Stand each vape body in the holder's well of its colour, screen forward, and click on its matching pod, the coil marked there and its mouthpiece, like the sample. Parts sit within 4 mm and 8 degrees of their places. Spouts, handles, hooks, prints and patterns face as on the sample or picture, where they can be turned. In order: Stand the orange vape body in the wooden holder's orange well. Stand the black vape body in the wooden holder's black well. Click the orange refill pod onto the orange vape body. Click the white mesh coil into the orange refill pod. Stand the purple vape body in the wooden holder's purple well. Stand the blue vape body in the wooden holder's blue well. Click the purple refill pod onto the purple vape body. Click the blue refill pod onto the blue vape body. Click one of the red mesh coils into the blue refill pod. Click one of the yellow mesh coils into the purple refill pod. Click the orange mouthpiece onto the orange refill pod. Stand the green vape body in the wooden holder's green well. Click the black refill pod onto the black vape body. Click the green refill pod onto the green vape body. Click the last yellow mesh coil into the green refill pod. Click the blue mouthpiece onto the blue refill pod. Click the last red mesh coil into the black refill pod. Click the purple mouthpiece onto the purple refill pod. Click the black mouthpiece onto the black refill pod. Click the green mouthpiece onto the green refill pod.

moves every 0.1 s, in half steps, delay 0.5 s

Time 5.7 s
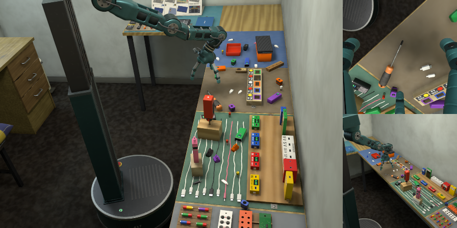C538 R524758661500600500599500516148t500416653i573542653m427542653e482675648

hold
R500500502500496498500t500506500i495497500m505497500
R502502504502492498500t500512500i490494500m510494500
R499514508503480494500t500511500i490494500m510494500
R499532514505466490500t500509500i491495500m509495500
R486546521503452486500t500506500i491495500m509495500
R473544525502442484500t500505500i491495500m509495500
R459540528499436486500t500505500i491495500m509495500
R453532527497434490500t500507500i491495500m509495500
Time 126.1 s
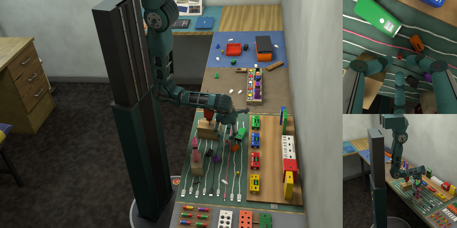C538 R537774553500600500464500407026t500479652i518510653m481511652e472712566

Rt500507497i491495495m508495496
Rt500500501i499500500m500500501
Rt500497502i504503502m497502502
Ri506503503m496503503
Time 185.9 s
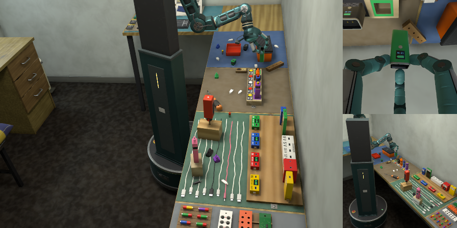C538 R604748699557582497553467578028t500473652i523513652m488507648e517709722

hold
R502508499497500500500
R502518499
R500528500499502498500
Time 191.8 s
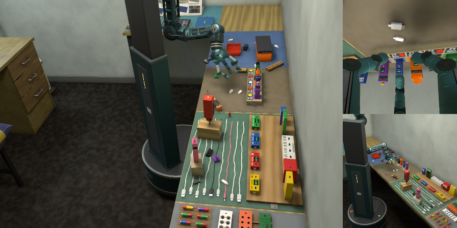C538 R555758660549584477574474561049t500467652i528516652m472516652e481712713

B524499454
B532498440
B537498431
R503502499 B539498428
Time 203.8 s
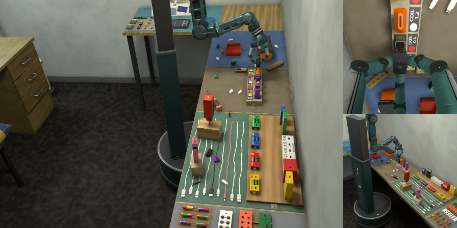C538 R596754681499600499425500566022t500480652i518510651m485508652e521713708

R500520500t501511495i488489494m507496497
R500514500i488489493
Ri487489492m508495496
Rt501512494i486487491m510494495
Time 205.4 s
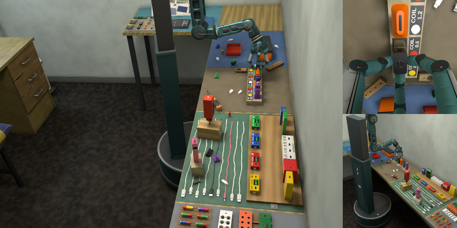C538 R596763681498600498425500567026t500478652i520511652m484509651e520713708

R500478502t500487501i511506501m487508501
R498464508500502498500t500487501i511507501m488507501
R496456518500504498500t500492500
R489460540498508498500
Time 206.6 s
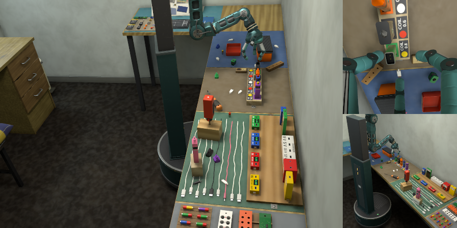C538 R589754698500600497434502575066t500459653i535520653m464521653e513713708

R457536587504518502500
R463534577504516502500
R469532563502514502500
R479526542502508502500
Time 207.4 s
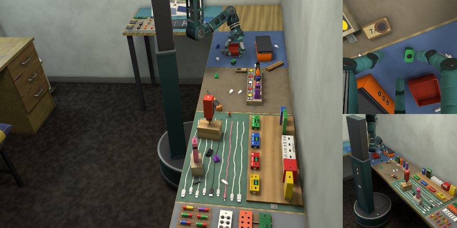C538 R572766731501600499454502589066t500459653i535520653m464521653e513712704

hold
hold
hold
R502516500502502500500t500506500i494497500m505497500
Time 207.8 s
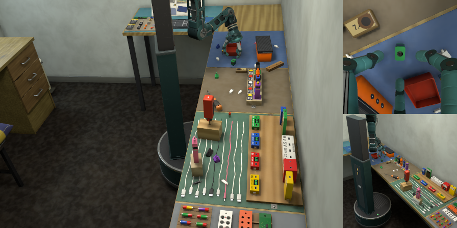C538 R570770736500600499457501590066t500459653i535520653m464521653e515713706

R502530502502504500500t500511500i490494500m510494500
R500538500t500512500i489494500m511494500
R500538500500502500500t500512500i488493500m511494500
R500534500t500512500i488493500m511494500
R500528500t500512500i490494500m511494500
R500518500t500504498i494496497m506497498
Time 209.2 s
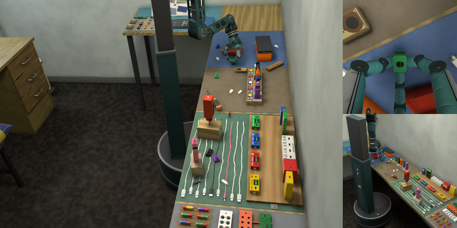C538 R570780736500600500459500591020t500481652i517510652m487508650e516713707

R506468490500498500500t500511495i484491491m509495495
R512454480500494500500t500509496i487492493m506497497
R525446462500488500500
R539446443500482500500
R549448431500480500500t500510496i486491493m507496497
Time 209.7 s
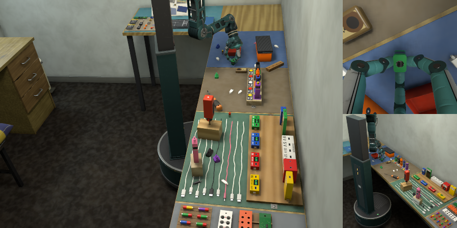C538 R570779736500600500459500591020t500480652i517510652m487508650e516713706

R551448425500478500500t500512495i484490491m509495495
R553450425500476500500t500513494i483489490m511494494
R553452425498476498500t500514493i482488489m512493493
R555454423498476498500i482488489
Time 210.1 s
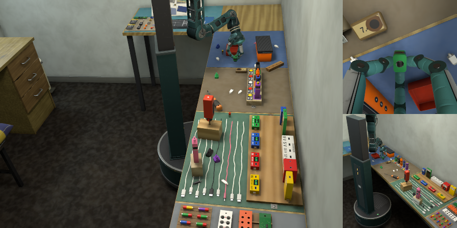C538 R574770730500600500454500589020t500480652i517510652m487508650e514713705

R553458425498476500500i482488490
R549466431498478500500t500511495i485490491m509495495
R541478443498482498500t500510496i487491493m507497497
R529492462500488498500t500509496i488491493m506497497
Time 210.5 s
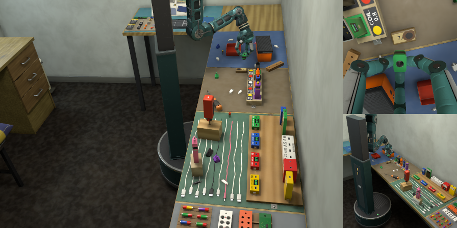C538 R585759715499600501440498580020t500480652i517510652m487508650e513712706

R516502478500494500500i488491493m506497497
R506504492i488491494
Ri488491493
R500500500498500498500i488491493
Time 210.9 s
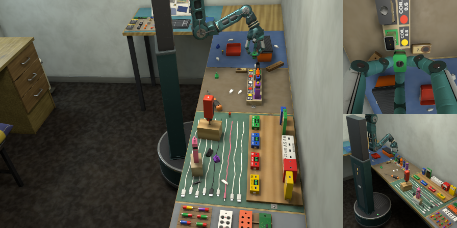C538 R596752700499600501428499569020t500480652i517510652m487508650e519713708

R500500500i488491493
Ri488491493
R500502500i488491493
R500510500496500500500i488491494
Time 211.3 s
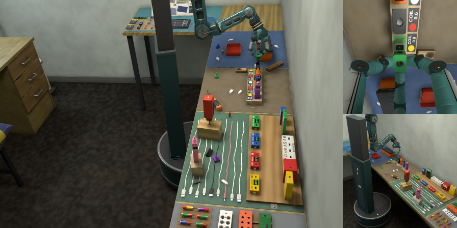C538 R599751696499600501425499566020t500480652i517510652m487508650e523713708

R498518500492500500500i488490494
R498524502i488490494
R500526502i488490493m506497497
R500524500498500500500i488490493
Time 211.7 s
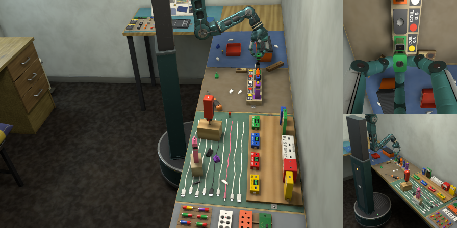C538 R599752695500600500425500566020t500480652i517510652m487508650e522713708

R500522498i488490493
R500522500i488490493m506497497
R500520500i488490493m506497497
R500512500i488490493m506497497
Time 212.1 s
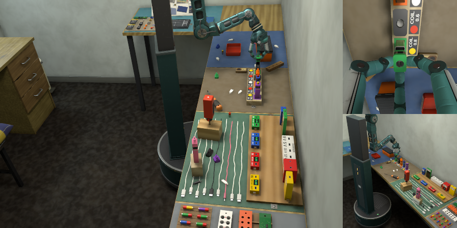C538 R599755696500600496425502566020t500480652i517510652m487508650e521713708

Rt501510496i487489493m507497497
Rt501512495i486488492m509496496
Rt501513494i484487490m511495494
R500506500t500511496i487490493m509495496
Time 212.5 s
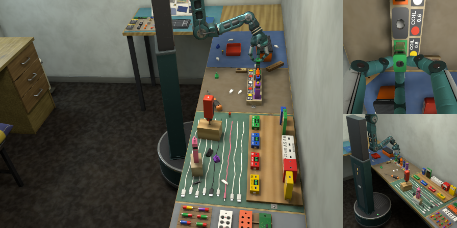C538 R599760695500600496425503566020t500480652i517510652m487508650e520713708

R500504500t500504499i495496498m503499499
R500500500t500499500i501500500m499500500
R500500500t500499500i501501500m499501500
Rt500498500i501501500m498501500
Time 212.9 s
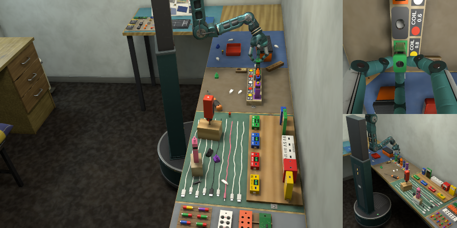C538 R599760695501600495425503566020t500480652i517510652m487508650e520713708

R500500500t500498500i502501500m498501500
Rt500495500i504502500m495503501
Rt500495500i505503500m493504501
Ri503502500m494504502
R500498500
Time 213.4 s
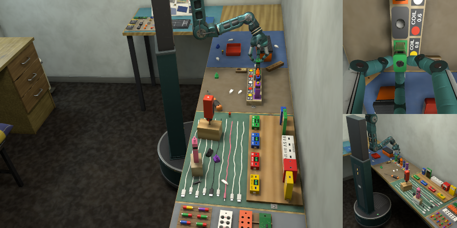C538 R599760695500600495425503566024t500478652i519511652m485508650e520713708

R500490500m497502501
R500480502
R496468508500496500500
R492462518500490500500
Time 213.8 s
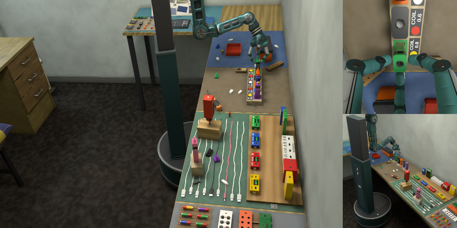C538 R599760695500600496425503566034t500473652i523513652m480511651e520713708

R479472540498478500500
R467486559498464500500
R453500579498452502500
R449508589498446502500
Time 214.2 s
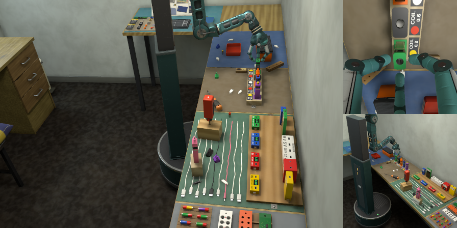C538 R599757696500600496425503566038t500473652i523514652m477514652e520713708

R446514593498444502500
R446518593498444504500
R446520593496444504500
R448522595496444504500
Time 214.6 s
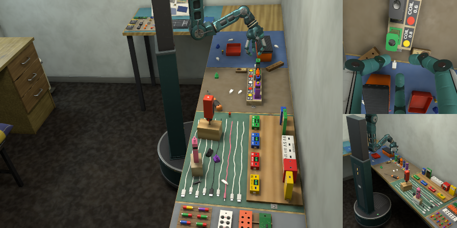C538 R594753705501600494413504550038t500473652i523514652m476514652e516713708

R448522593498444504500
R446522593498444506500
R446524593498444506500
R446524595498444506500
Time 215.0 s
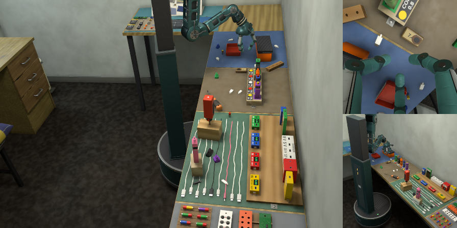C538 R582755724502600492401503512038t500473652i523514652m476514652e506712703

R448526593498444506500
R450526593498446506500
R455526581496452506500
R463524567498462504500
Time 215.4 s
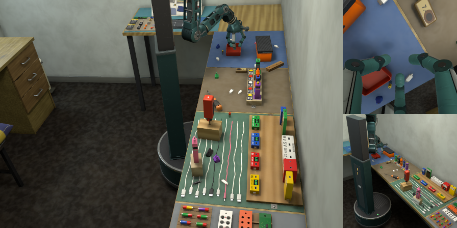C538 R570760746503599489406499467038t500473652i523514652m476514652e508711697

R475522544500474504500
R488518524500486502500
R496510510
hold
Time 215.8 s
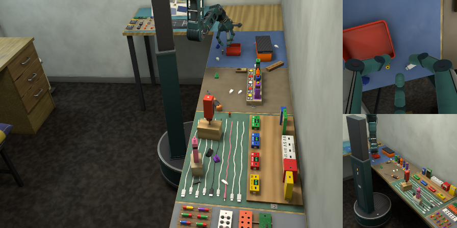C538 R560766764504599487425495434038t500473652i523514652m476514652e515712701

hold
hold
R500504498500500502500t500505500i496497500m505497500
R500508498t500510500i491495500m509495500
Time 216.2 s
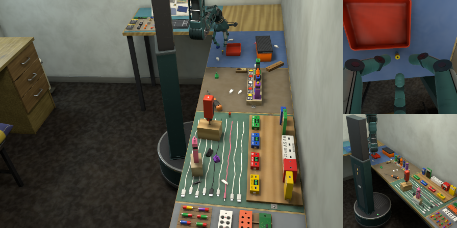C538 R556769771505599487434493425038t500473652i523514652m476514652e516712704

R500514498t500502500i497498499m503498499
R498518498t500507497i490494495m510494495
R498526498t500503500i497498500m503498500
R500530500t500504499i496498499m504498499
R500532500t500507497i492495496m508495496
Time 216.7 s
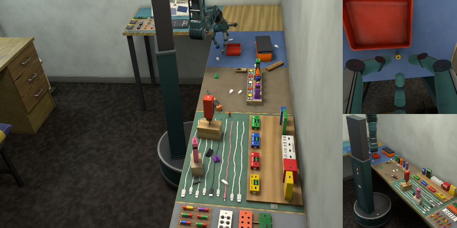C538 R556770771504599487434493425033t500475652i522512652m478513652e516713704

R500530500t500501501i501500501m499500501
R500524500t500502500i498499500m503499500
R500514500502498500500t500496503i505503504m495503504
R500506500t500501500i499499500m501499500
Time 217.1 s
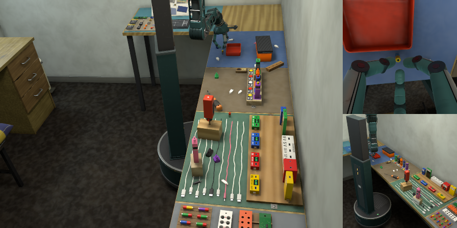C538 R556774770504599487434492425017t500482651i514508651m486508651e516712704

R500504500500500500500t500505498i494497497m506497497
Rt500499501i502501501m498501501
R500500500
Rt500499501i501501501m499500501
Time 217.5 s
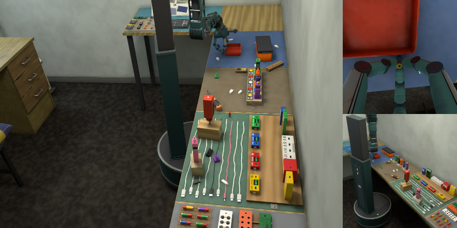C538 R556780770504599487434493425011t500485651i511507650m489507650e516713704

Rt500508496i491495495m509495495
Rt500514493i483490490m517490490
Rt500498501i502501502m497502502
Rt500502499i498499499m503498499
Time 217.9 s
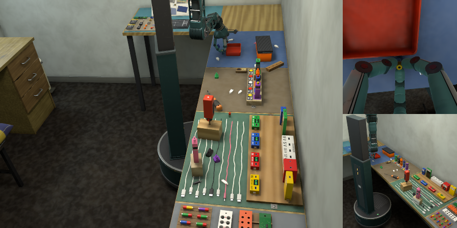C538 R556781770504599487434493425012t500485652i512507651m488507651e516713704

Rt500509496i490494494m511494494
Rt500514493i483490489m518490488
Ri485491490
Rm516491489
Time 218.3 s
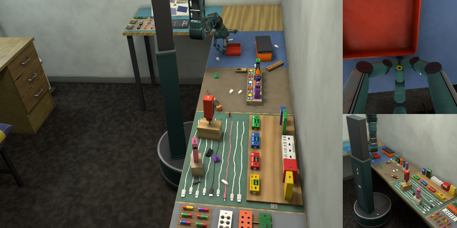C538 R556780770504599487434493425007t500487651i509505650m490506650e516713704

hold
hold
R500488500
R498476498
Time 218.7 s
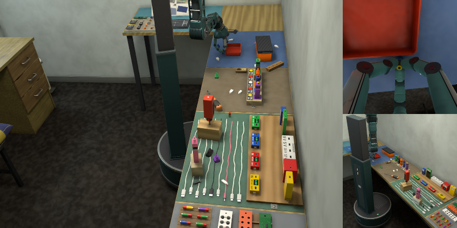C538 R556781770504599487434493425006t500488651i509505650m491505650e516713704

R492456488502508500500
R484442476502518502500
R489440454502532504500
R499446434502542504500
R523454420502548502500
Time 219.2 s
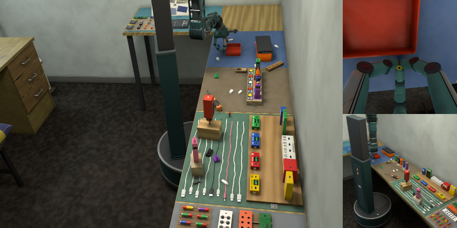C538 R556779770504599487434493425006t500488651i509505650m491505650e516713704

R547460415502550500500
R559464411500552500500
R564468409498552500500
R564468409498552498500
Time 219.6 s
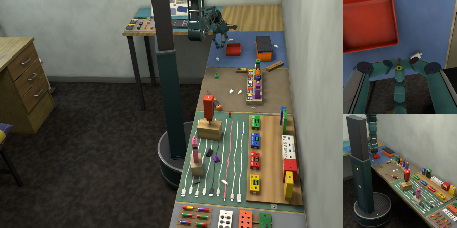C538 R554768763500599489423493437006t500488651i509505650m491505650e514712699

R564468407498554498500
R564468407498554500500
R566470407496552500500
R568472407496552500500
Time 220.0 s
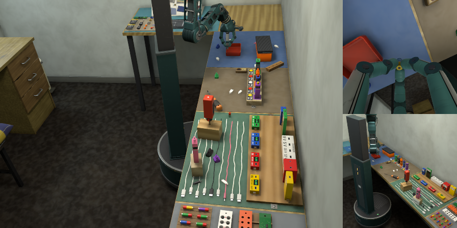C538 R563759746496600492405493468006t500488651i509505650m491505650e508711694

R568472407496552500500
R568472407496554502500
R566474409494552502500
R561478417494546502500
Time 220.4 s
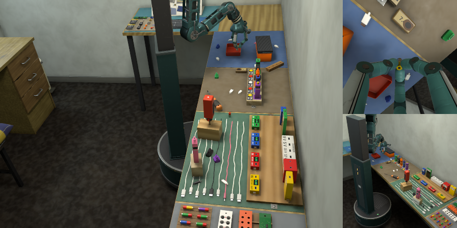C538 R577752724492600494401493511006t500488651i509505650m491505650e507712703

R551484429496540502500
R537496449496528500500
R520504470496516500500
R508506488
